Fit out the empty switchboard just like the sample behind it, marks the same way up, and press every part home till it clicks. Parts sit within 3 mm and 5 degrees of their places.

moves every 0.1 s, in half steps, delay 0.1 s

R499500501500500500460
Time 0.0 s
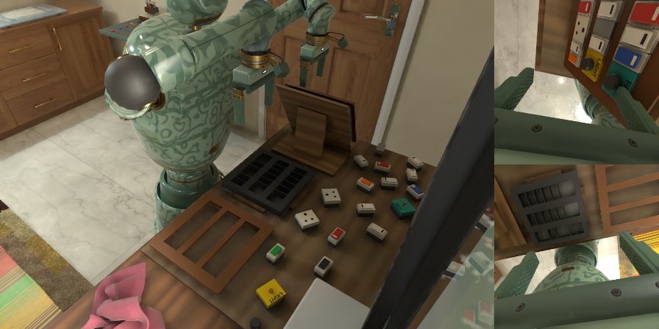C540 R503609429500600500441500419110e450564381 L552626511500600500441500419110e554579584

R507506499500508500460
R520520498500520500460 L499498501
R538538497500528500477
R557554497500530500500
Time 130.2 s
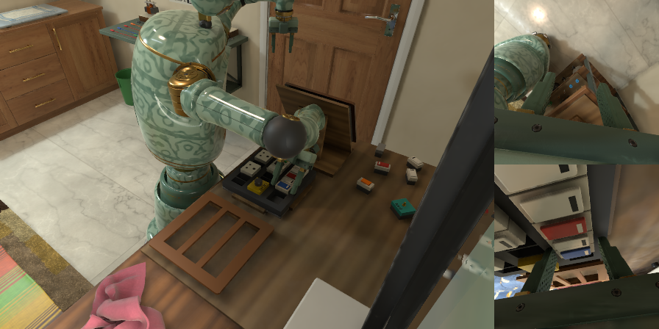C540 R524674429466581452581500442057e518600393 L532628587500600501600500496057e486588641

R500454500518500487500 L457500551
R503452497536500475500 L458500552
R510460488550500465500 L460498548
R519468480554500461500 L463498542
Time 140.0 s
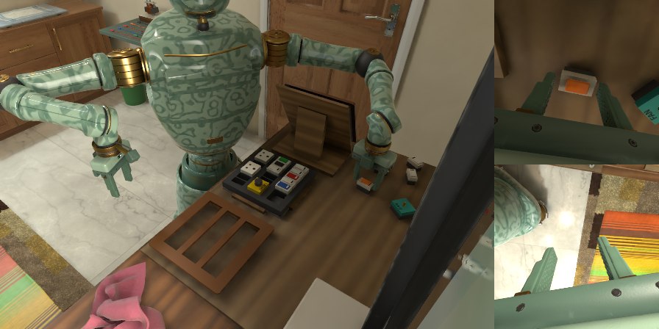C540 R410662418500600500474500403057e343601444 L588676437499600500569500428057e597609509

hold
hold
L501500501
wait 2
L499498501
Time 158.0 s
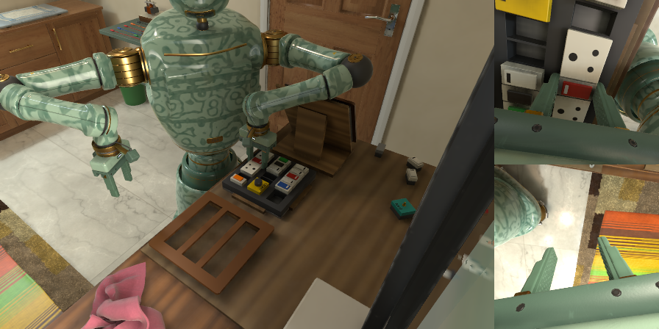C540 R410662418500600500474500403057e343601444 L505674460500600500419500559045e574599471

L501500499
hold
hold
hold
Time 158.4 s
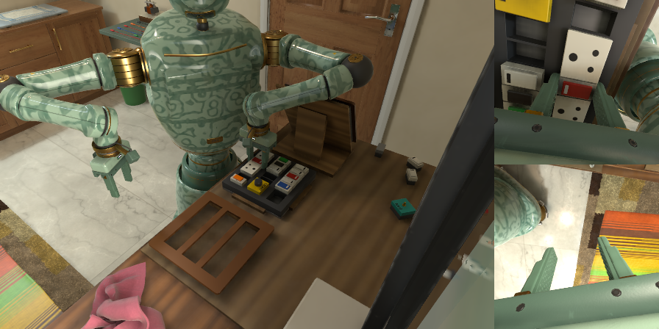C540 R410662418500600500474500403057e343601444 L505674460499600501419499559045e575599471

hold
hold
L500500500
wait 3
L500500500500500500512
hold
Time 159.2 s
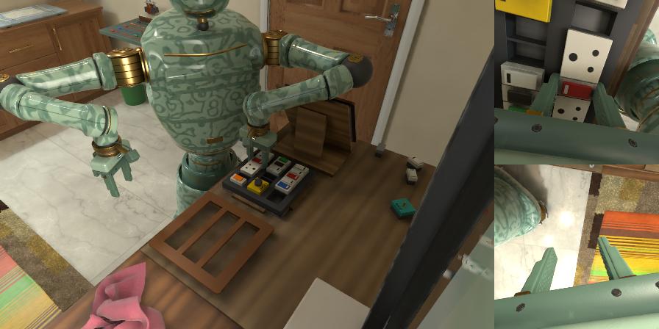C540 R410662418500600500474500403057e343601444 L505674460499600500419499559045e575599471

hold
hold
L501496501
L501482501
L501464499500498500500
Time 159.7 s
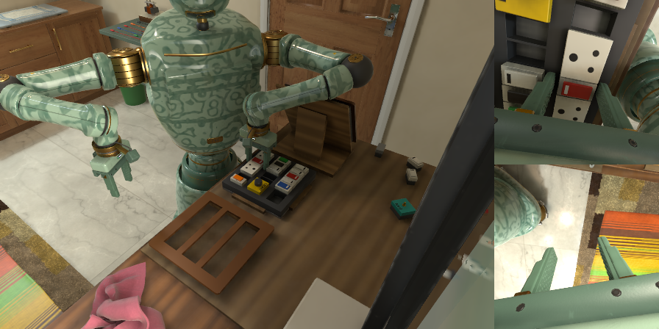C540 R410662418500600500474500403057e343601444 L505674460499600501419499559057e575599471

L507442490504486499500
L515424478506470497500
L526412460510448493500
L536406445514428492500
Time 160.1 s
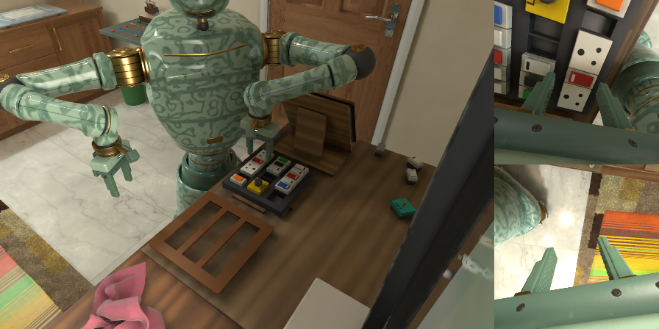C540 R410662418500600500474500403057e343601444 L507663458500600503414499550057e576592473

L542406437514418492500
L548408437513414491500
L557410444515412489500
L567414457513412488500
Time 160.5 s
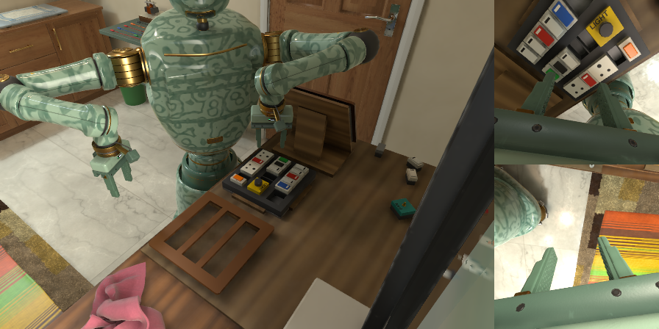C540 R410662418500600500474500403057e343601444 L515643445501599514400502496057e576582477

L579418476515412486500
L589422496516416485500
L598430515518422484500
L604442527518426484500
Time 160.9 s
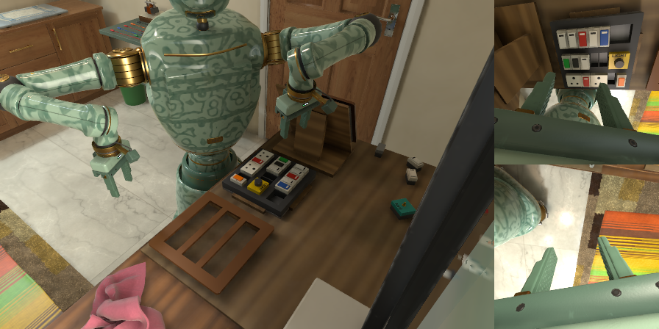C540 R410662418500600500474500403057e343601444 L531626439498597525422514439057e578574483

L606454538515428484500
L609466547515430484500
L610480551512430483500
L610492554511430482500
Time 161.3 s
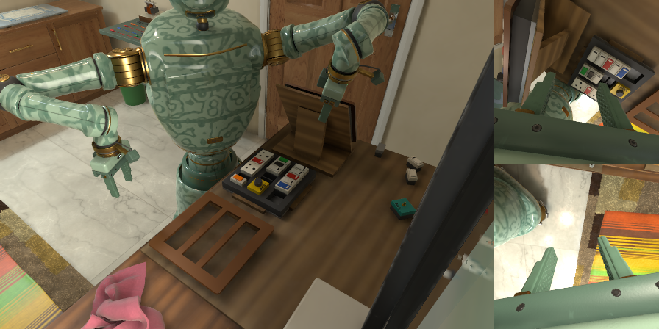C540 R410662418500600500474500403057e343601444 L553616446493594533465529411057e584569496

L608508555509428483500
L608520555508428485500
L605534555508426485500
L603544555509422486500
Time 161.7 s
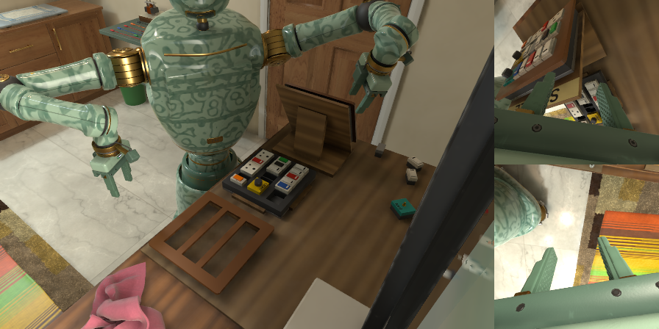C540 R410662418500600500474500403057e342601444 L576616457485593533517535408057e591573512

L598554556510420488500
L594560552512418486500
L586568549515416486500
L579572544518414487500
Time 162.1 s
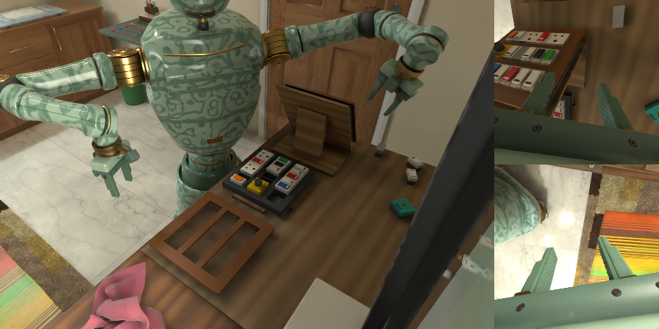C540 R410662418500600500474500403057e342601444 L597626468475593527568537436057e596583525

L565570538522414485500
L551568532526414484500
L534568525530414483500
L523566522532416484500
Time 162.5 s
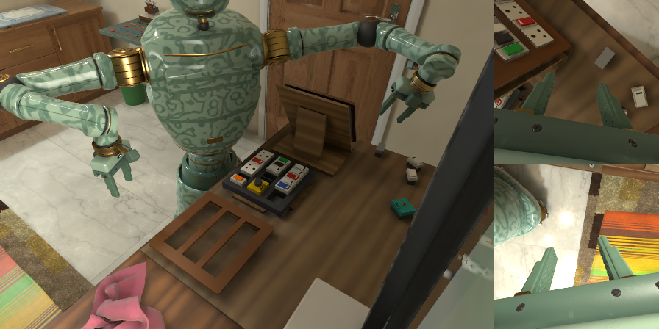C540 R410662418500600500474500403057e343601444 L611641475468592523594534495057e598592530

L513564520530418483500
L508564523531418480500
L501560521528424483500
L499554520522434485500
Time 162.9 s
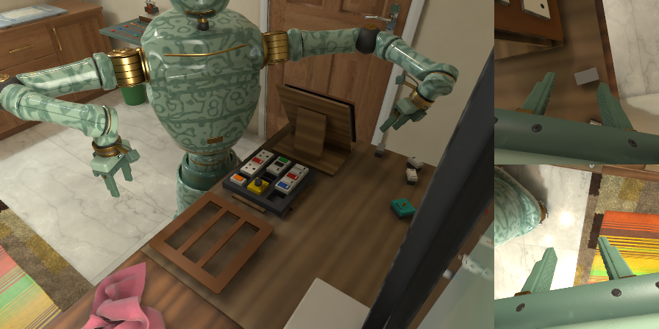C540 R410662418500600500474500403057e343601444 L614655480465591523581517557057e599598531

L498550515517448489500
L497544511512464492500
L500532506506482495500
L500522503
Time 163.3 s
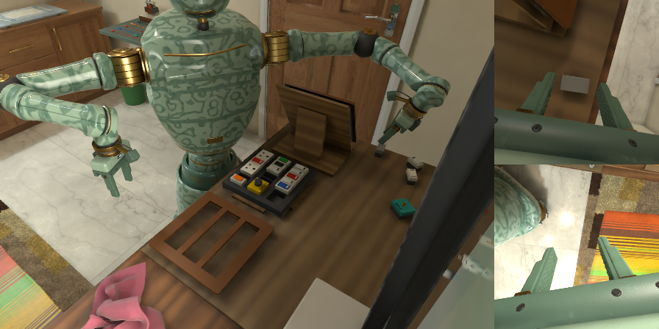C540 R410662418500600500474500403057e343601444 L614666483463590522553501585057e599602534

hold
L500502500500500500500
hold
hold
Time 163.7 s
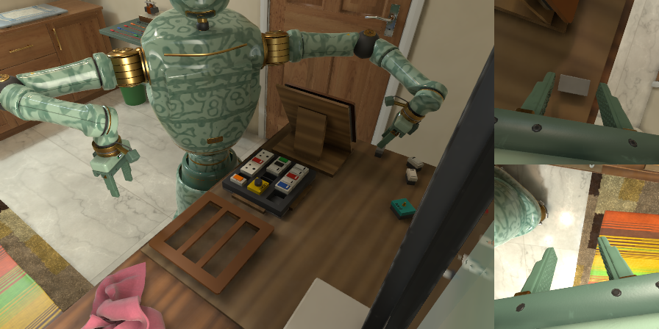C540 R410662418500600500474500403057e343601444 L614669483464591522551500586057e599602534

L496512501
L494524503499500499500
L496530501
L500526500
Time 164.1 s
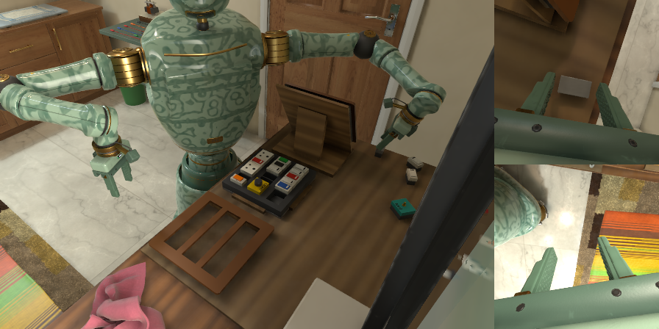C540 R410662418500600500474500403057e343601444 L613672483464591522551500586057e599603534

L500520500
L500512500
hold
hold
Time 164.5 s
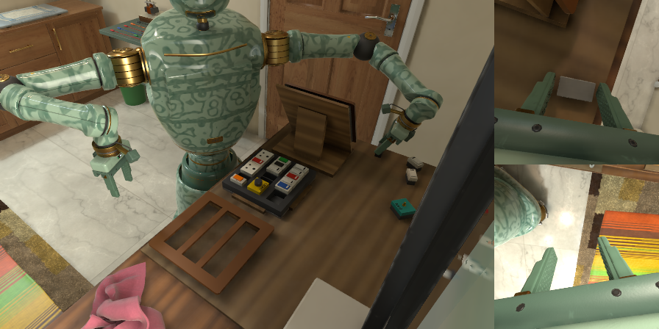C540 R410662418500600500474500403057e343601444 L613676483464591521551500586057e599604533

hold
L501498501500500500460
L500498503500500500460
L499500501500500500460
L500500500500500500490
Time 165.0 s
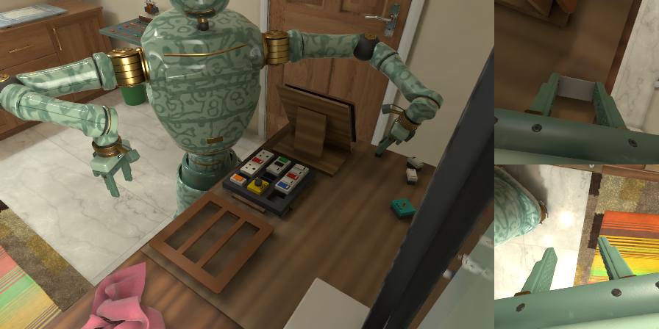C540 R410662418500600500474500403057e343601444 L613676483464591521551500586045e599604533

L499492499500500500490
L497478497500500500490
L488462487499506501500
L472452466499514501500
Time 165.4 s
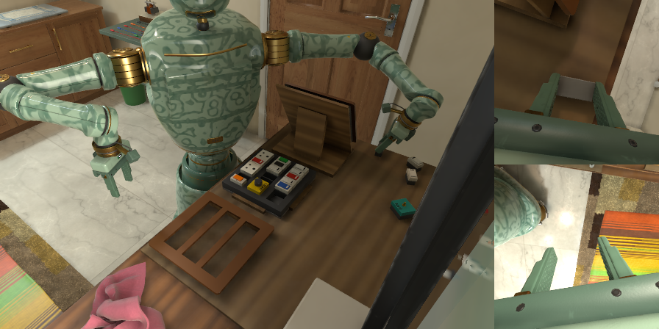C540 R410662418500600500474500403057e343601444 L613674483464591521551500586045e599603533

L457446445497520500500
L443446430496524498500
L436450425494528500500
L432452424494532500500
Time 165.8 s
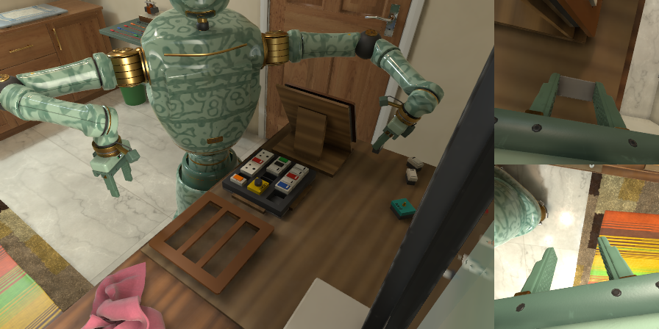C540 R410662418500600500474500403057e343601444 L605664473467591524562502578045e599600528

L426454426496534501500e491468435
L422454428494534500500
L419456433493536498500
L416460439493538498500
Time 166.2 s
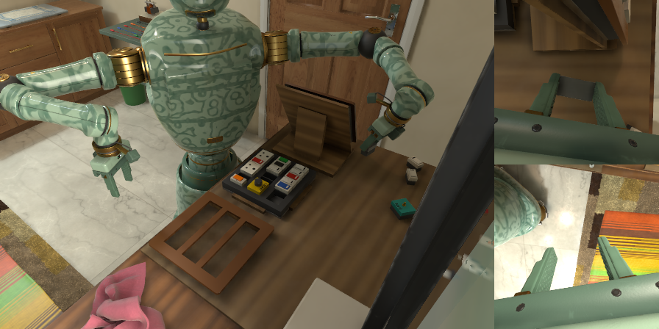C540 R410662418500600500474500403057e343601444 L589654457474592528579504561045e598594514

L410464444496540498500
L407466450494542500500
L403468457494544500500
L398474463494544500500
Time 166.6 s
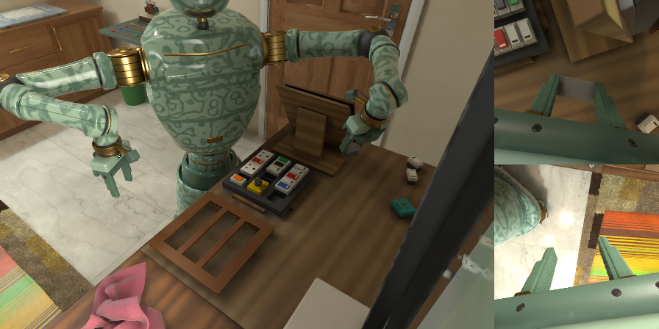C540 R410662418500600500474500403057e343601444 L570647445484594530594505534045e593589500

L395480469496546498500
L392488474496548498500
L389496480497548497500
L390508490500550494500
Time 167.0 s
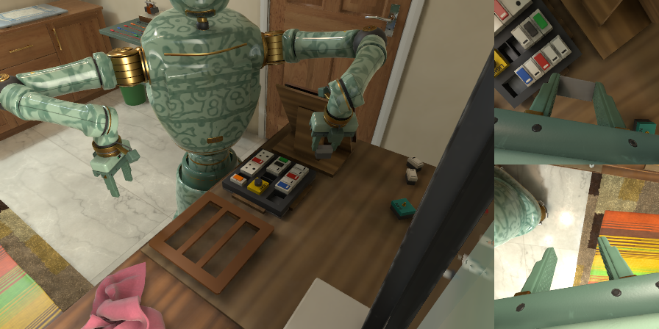C540 R410662418500600500474500403057e343601444 L548642438496595531600504500045e584585486

L394524503503552494500
L402542517506552495500
L418554529509550495500
L438562539512544495500
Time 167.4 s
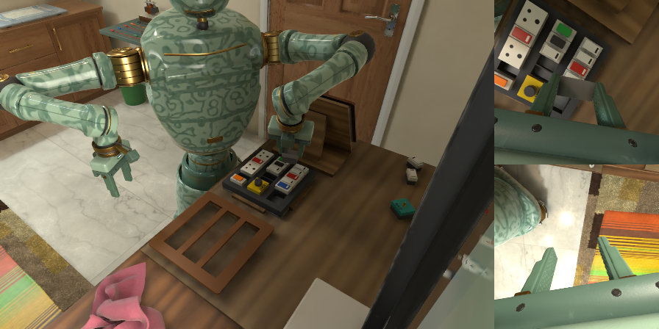C540 R410662418500600500474500403057e343601444 L525647438512594532593500464045e571584471

L459562538512532495500
L478554529509518498500
L488542517504508499500
L497530508
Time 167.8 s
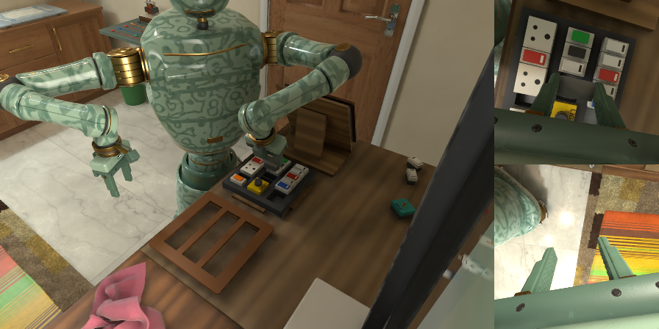C540 R410662418500600500474500403057e343601444 L515660445524591534581500442045e563590463

L500516503
L500506500
hold
hold
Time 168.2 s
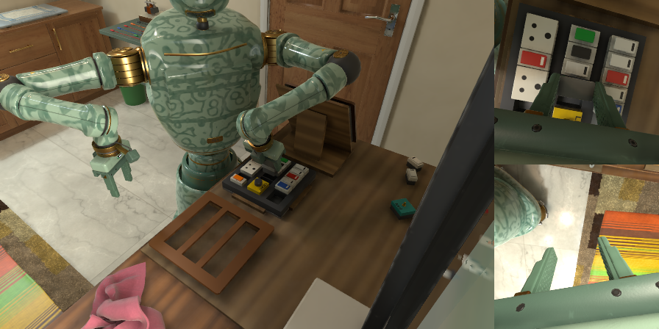C540 R410662418500600500474500403057e343601444 L515664446524591534581501441045e562593462

hold
L500500503
L500502506
L500506506499502499500
L500510503
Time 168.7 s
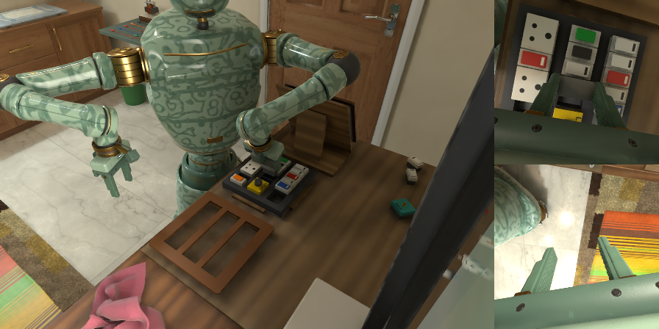C540 R410662418500600500474500403057e343601444 L515665447525591534581500441045e563593462

L501510501
L501510501
L500512500
L500512500
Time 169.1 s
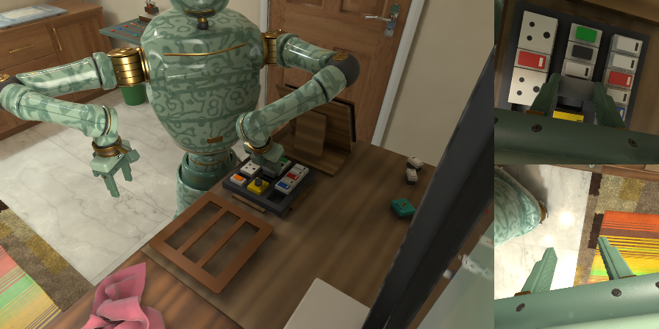C540 R410662418500600500474500403057e343601444 L515667447525591534580500440045e562594462

L500510500
L500510503
L499510501
L500512503
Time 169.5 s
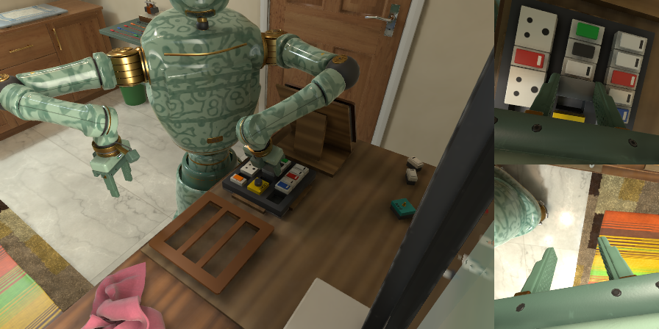C540 R410662418500600500474500403057e343601444 L515670447525591533580500440045e562596462

L501512501
L501514501
L501514501
L500512503
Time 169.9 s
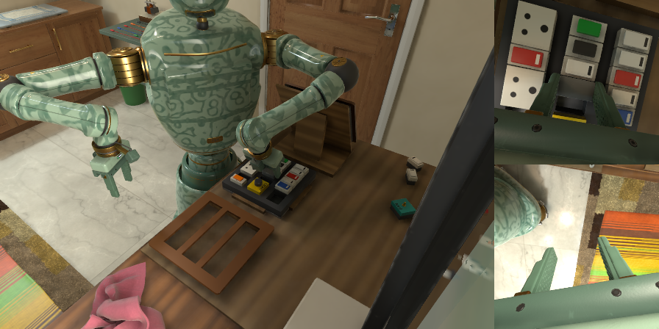C540 R410662418500600500474500403057e343601444 L515672447525591534580500440045e562597462

L500514503
L501518501
L501522501
L501526501
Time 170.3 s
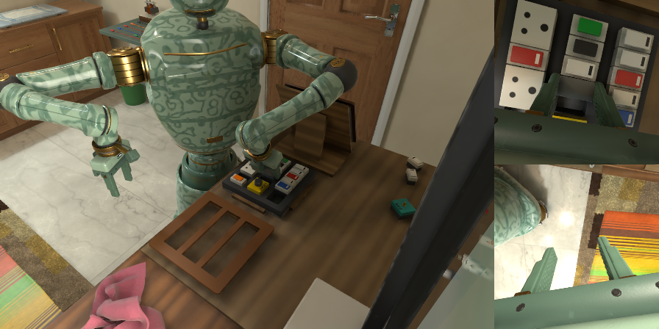C540 R410662418500600500474500403057e343600444 L515673447526590534580500440045e561598461

L500500500
L501498501
hold
hold
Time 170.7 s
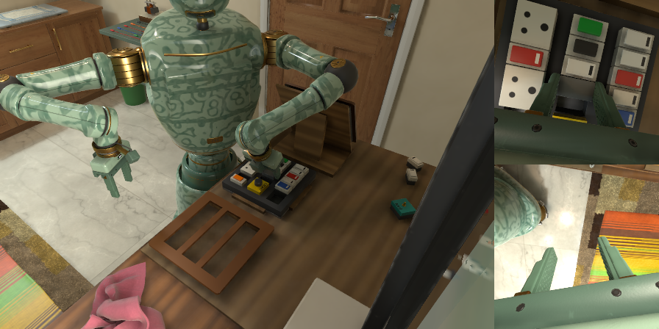C540 R410662418500600500474500403057e343601444 L515673447526590534580499441045e561598461

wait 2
L501500501
L501506501498500504500
L501510501
L501516501500500506500
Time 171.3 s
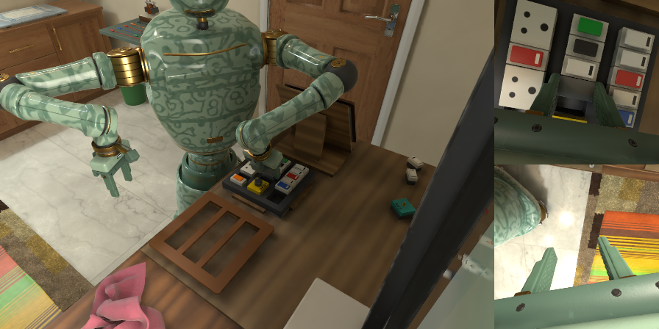C540 R410662418500600500474500403057e343601444 L515673447525591534580500441045e562598461

L501520501
L501526501
L501530501
L501500499500500500500
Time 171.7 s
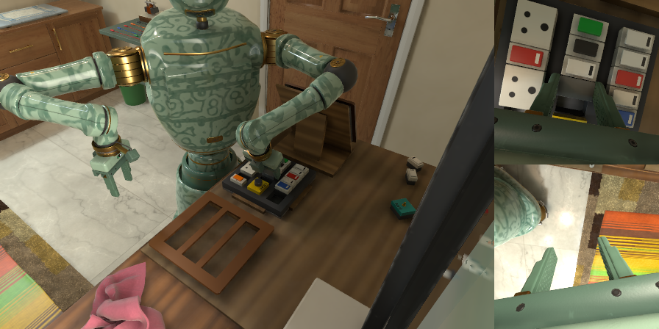C540 R410662418500600500474500403057e343600444 L515673447525590534581500441045e561598461

L501500501498500504500
hold
hold
hold
